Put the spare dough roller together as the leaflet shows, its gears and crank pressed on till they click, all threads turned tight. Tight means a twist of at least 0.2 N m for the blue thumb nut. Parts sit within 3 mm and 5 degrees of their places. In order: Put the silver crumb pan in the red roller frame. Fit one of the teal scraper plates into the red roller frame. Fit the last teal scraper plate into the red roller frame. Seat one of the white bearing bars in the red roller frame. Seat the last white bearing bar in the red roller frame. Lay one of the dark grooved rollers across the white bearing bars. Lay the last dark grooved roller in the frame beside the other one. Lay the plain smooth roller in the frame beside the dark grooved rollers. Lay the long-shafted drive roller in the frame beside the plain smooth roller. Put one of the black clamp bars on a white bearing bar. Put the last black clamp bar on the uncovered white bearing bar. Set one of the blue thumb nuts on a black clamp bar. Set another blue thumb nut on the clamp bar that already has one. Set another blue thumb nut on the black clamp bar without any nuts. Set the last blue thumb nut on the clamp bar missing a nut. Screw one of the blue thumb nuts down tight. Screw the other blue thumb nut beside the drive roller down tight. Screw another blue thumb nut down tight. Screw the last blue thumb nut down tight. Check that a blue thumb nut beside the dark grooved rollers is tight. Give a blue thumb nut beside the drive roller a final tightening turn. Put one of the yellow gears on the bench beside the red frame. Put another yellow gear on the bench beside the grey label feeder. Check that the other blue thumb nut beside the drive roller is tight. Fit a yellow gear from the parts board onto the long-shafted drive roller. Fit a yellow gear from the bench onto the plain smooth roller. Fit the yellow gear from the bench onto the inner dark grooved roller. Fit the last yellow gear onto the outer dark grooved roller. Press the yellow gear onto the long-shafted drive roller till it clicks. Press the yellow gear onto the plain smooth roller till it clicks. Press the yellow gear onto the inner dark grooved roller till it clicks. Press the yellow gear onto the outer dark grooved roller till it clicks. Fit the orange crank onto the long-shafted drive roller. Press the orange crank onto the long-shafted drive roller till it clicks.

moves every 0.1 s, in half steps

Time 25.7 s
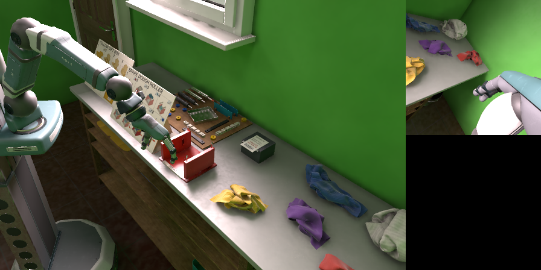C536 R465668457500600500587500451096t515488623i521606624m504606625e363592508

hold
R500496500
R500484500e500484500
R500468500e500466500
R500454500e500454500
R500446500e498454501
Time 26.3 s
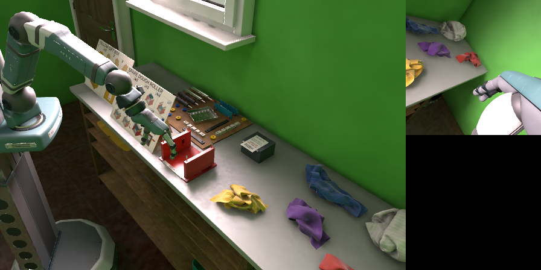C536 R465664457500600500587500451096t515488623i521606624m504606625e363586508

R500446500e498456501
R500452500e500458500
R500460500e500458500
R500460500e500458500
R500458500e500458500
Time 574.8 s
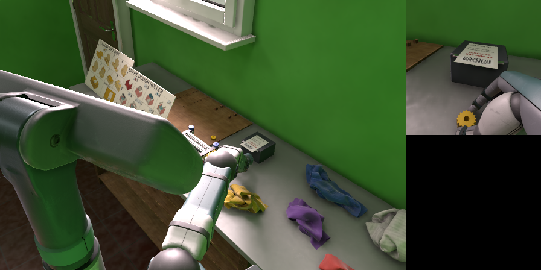C536 R544751537469581550585500553013t516527625i515565626m506543574e513657427

R500466500t500510498i501491498m500500497
R500432500504504503500t500507499i501494499m500500497
R501406497507510510500m500500497
R501390497510514515500m500500497
R498384496511516517500
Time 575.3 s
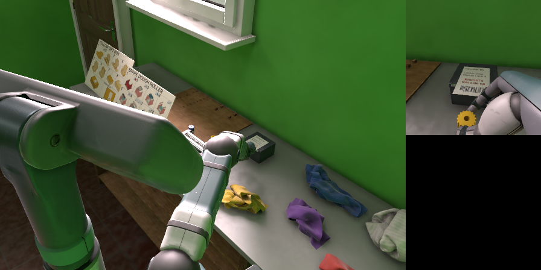C536 R544733537467577555588503548013t516527625i515565626m507544569e513642425

R489382492513520522500
R477384485520524531500
R459398471527530540500
R437416458532534551500
R417444445536536560500
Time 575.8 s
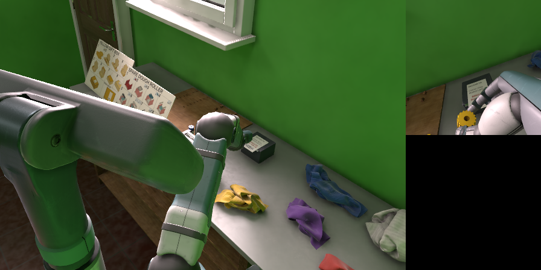C536 R534703530463548579592528527013t516527625i515565626m507544568e507618416

R406474435538534568500t500508498i501492498
R398502430538532573500t500509498m500501499
R400520429537528575500i501491498m500501498
R406542431535524576500
R415566437531522576500m500500498
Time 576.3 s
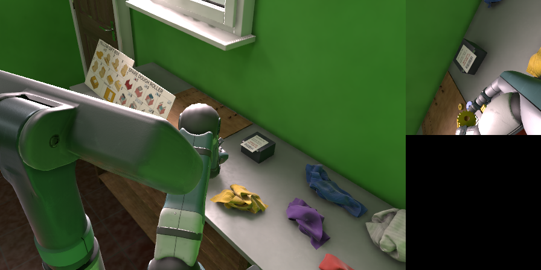C536 R511704513472496596565573522013t516527625i515565626m507545566e497610413

R433592450526516567500
R455606468520512555500
R473602482515510539500t500507499i500493499
R487582491508506525500t500506499i500494499m500500501
R494554496504502513500m500500502
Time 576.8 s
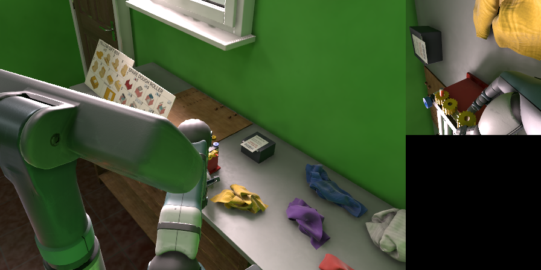C536 R503725506487474596536589529013t516527625i515565626m507544565e494629425

R497524499i501493498
Rm500500502
hold
hold
R500500500500500500500
R501500502
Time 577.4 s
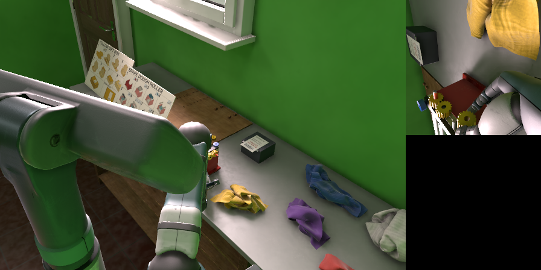C536 R503728506488473596534589529013t516527625i515565626m507544567e493632426

R510496506505500497500
R517492512508502494500
R520490513510502493500
R517492512509502496500
R510496506
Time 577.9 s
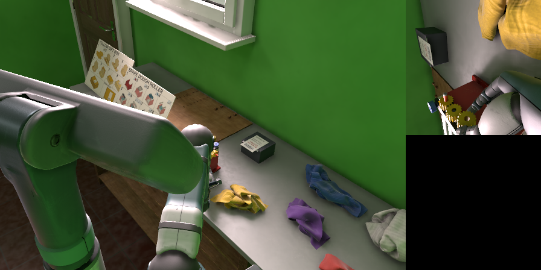C536 R507726509488467594538586535013t516527625i515565626m507544567e495634427

R504498503502500499500
R499500503
R495500507
R492500511500498500500
R492500511
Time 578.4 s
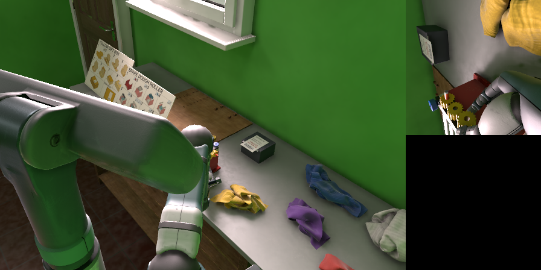C536 R506726511487467594538585535013t516527625i515565626m507544567e495635427

hold
hold
R498500501
hold
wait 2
R496498504
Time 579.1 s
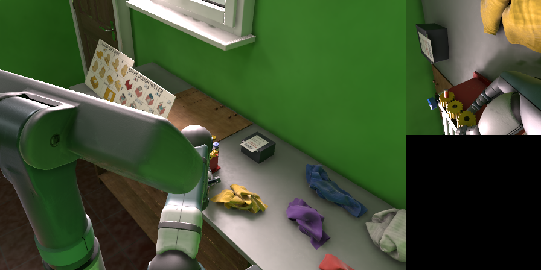C536 R505726511487467594538585535013t516527625i515565626m507544567e494635427

R493498508501498502500
R493500508
hold
hold
hold
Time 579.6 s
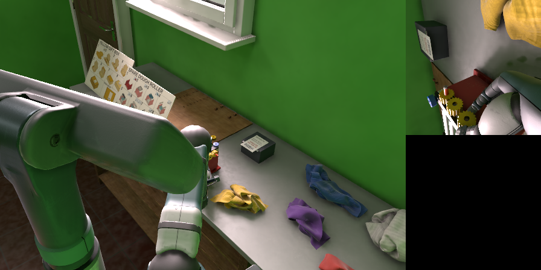C536 R504726513486467593537586536013t516527625i515565626m507544567e494636427

Rt500503499i501497499
Rt500499500i500499500
Rt500498500i500502500
Rt500496500i500504500
Rt500493500i500508500m500500502
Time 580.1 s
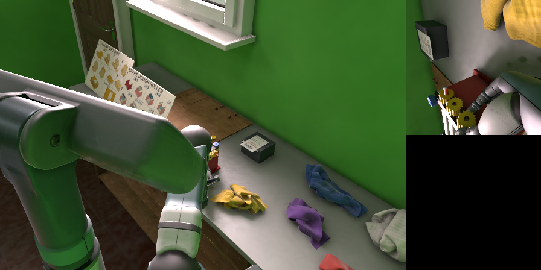C536 R504726513486467593537586536016t515525625i515567626m507544568e494636427

Rt500496500
Ri500503500m500500502
Ri500500499m499499504
Rm499499504
Rm500500502
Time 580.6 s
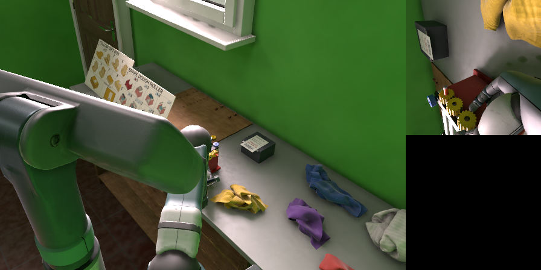C536 R504726513486467593537586536023t515521625i515573625m506543572e494636427

R502500499m500500502
hold
R503502492500500500500
R507504479500502500500
R508500462
R501492448
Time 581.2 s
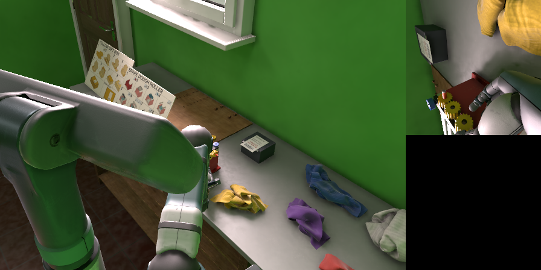C536 R505727508487467594538586535023t515521625i515573625m506543574e495635427

R496480446t500501499
R495466458
R498468474
R499484489
hold
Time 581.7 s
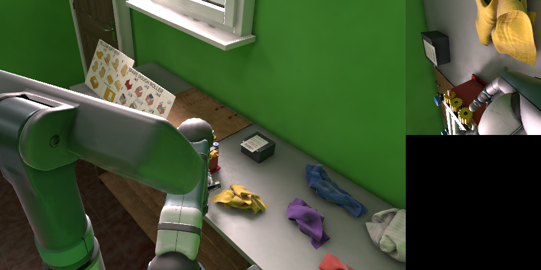C536 R505721499488467594538586535022t515522624i515573625m506543574e494628424

hold
R500500500
B500500499
B502500494
B505500485
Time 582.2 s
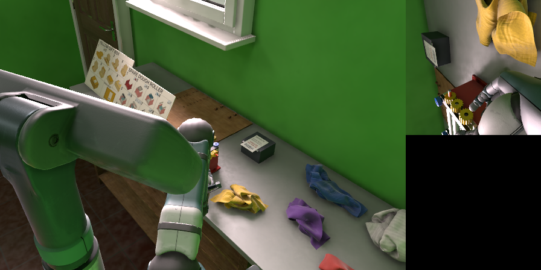C536 R506721499488467594538585535022t515522624i515573625m506543574e495628424

B509500473
R501500502500500500500 B512500462
R503500501 B515499452
B518499443
B521499435
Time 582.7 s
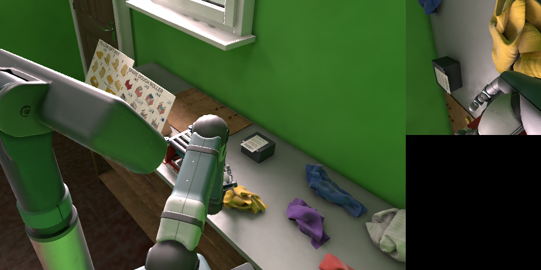C536 R529721501504467594543585529022t515522624i515573625m506543574e505628429

R500500500 B523498429
R502500499 B525498422
R503500500500500500500 B526498419
B527498418
R500500500 B527498417
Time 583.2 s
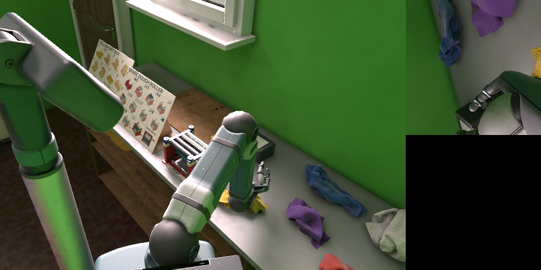C536 R569721496530467589550585515022t515522624i515573625m506543574e525628433

B527498418
B525498421
B524498424
B523498430
B521498437
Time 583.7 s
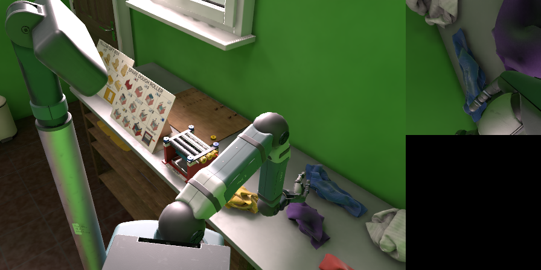C536 R605721481553467578552585501022t515522624i515573625m506543574e545628432

B518499446
R500500500 B514499455
R498500499 B511499465
B508499474
B505499486
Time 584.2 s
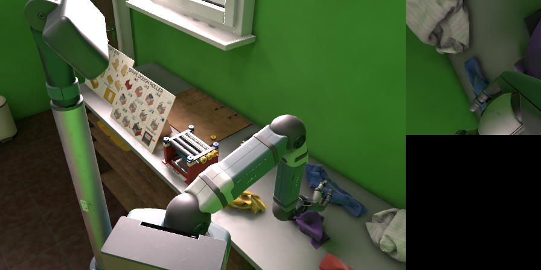C536 R620721471563467570552585494022t515522624i515573625m506543574e556628429

R498500501
hold
hold
hold
hold
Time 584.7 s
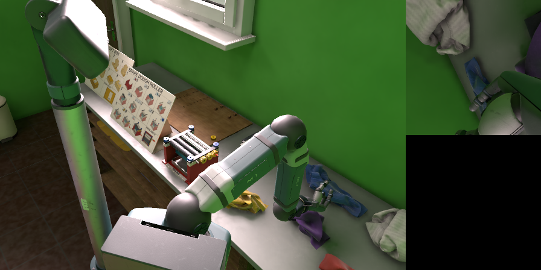C536 R620721470563467570552585494022t515522624i515573625m506543574e557628429

B500500500 E507500
E527500
E559500
E593500
E623500
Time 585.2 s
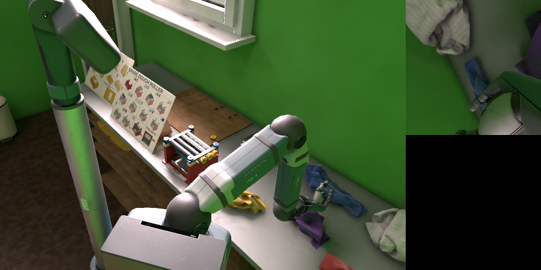C536 R620721470563467570552585494022t515522624i515573625m506543574e557628429

E642500
E649500
E641500
E622500
E591500
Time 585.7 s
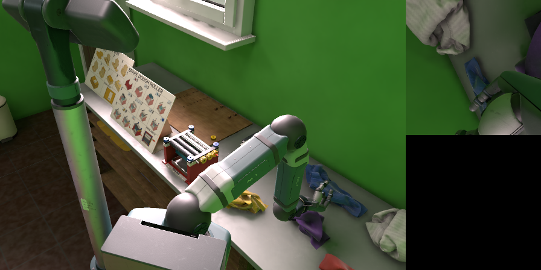C536 R620721470563467570552585494022t515522624i515573625m506543574e557628429

E554500
hold
hold
hold
hold
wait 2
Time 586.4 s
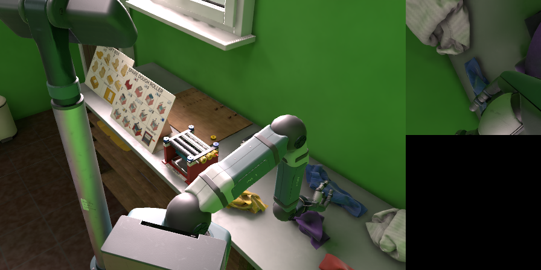C536 R620721470563467570552585494022t515522624i515573625m506543574e557628429

R494498526491492496500t500498500i500501500
R484498555480486492500
R474496584469476489500
R466496602462472486500
R458494612459468483500
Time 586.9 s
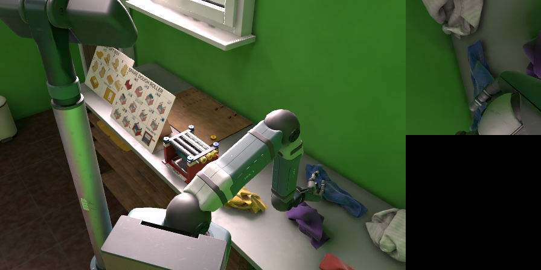C536 R615721486550478584559579486024t515520624i515574625m506543574e552626434

R451494616461466480500
R446494613461464480500
R442494612463464480500
R437494609464464479500
R432494606464464479500
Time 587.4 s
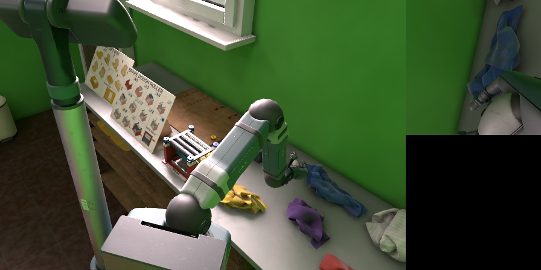C536 R602721512523500597575563482024t515520624i515574625m506543574e542623443

R427494603466462477500
R425492602468462477500
R421494600470462476500
R416492597470462476500
R413494592472460476500
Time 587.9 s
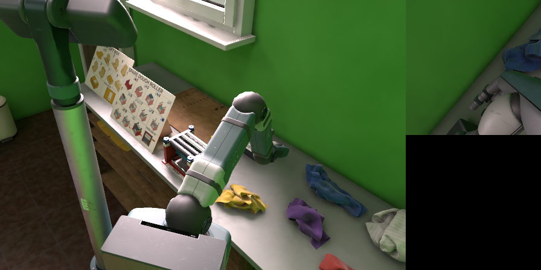C536 R580720541490530595592540497024t515520624i515574625m506543574e531622450

R410494591474460475500
R405496588476460475500
R402494584476460475500
R398494581478460474500
R395494578478458474500
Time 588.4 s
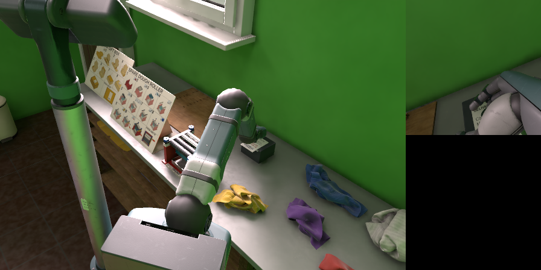C536 R556720562469555578595520524024t515520624i515574625m506543574e521624457

R392500572480458474500
R391506568480458474500
R392522564481458472500
R395538559481458472500
R410562547483460473500
